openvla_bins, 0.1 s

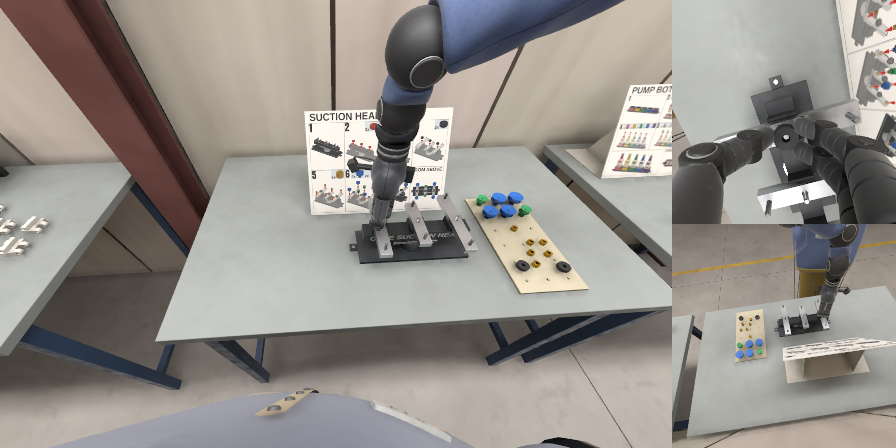R 109 -17 606, 1 66 75, 28 -72 63, 20, tips 0 -22 177, 15 20 178, -15 22 178. Base. Camera 576, 0 -66 -76

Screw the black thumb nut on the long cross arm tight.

128 128 128 129 151 154 8 128 128 128 128 128 128 128 128 128 128 128 128
